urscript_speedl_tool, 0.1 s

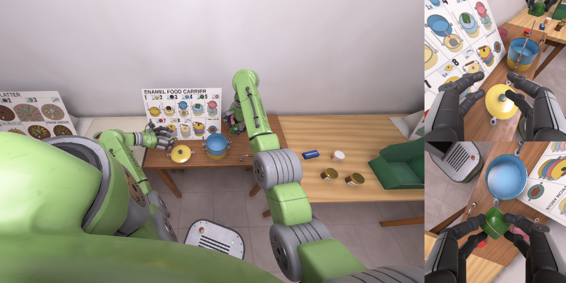R 117 580 461, 1 100 1, -52 -1 85, 30, tips 18 -24 146, 18 23 146, -18 24 146, -18 -23 146. L -206 636 438, 70 57 43, 52 0 -85, 39, tips 19 27 147, 18 -27 147, -18 -27 147, -18 27 147. Base. Camera 784, 0 84 55, 100 0 0

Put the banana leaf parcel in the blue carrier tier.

speedl(in_tool([0.168, 0.080, -0.001, 0.04, -0.01, -0.64]), a=5) # right
rq_move(223) # right
set_thumb([0.000, 0.000, 0.000]) # right
set_index([0.000, 0.000, 0.000]) # right
set_middle([0.000, 0.000, 0.000]) # right
set_ring([0.000, 0.000, 0.000]) # right
speedl(in_tool([0.000, 0.000, 0.000, 0.00, 0.00, 0.00]), a=5) # left
rq_move(177) # left
set_thumb([0.000, 0.000, 0.000]) # left
set_index([0.000, 0.000, 0.000]) # left
set_middle([0.000, 0.000, 0.000]) # left
set_ring([0.000, 0.000, 0.000]) # left
set_base([0.000, 0.000, 0.00])
